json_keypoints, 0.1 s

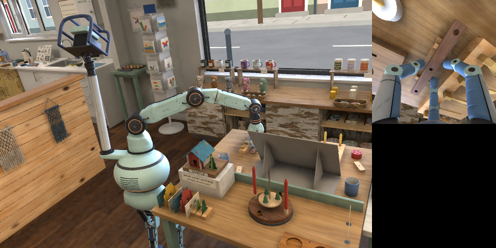R 190 -659 29, 0 0 -100, 27 96 0, 42, tips 0 -29 147, 25 15 146, -25 14 147. Base. Camera -1461 -871 987, 84 33 -42, 30 -94 -14
{"arm": {"points": [189.5, -659.0, 149.3, 181.5, -689.0, 29.3, 198.5, -629.3, 29.3], "thumb": [0.0, -29.4, 147.0], "index": [24.9, 14.9, 146.4], "middle": [-24.9, 14.4, 146.9]}, "base": [0.0, 0.0, 0.000]}

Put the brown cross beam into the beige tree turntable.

{"arm": {"points": [189.0, -658.6, 146.8, 181.1, -688.6, 26.8, 198.0, -629.0, 26.8], "thumb": [0.0, -29.4, 146.9], "index": [24.4, 14.4, 146.4], "middle": [-24.3, 14.0, 146.8]}}
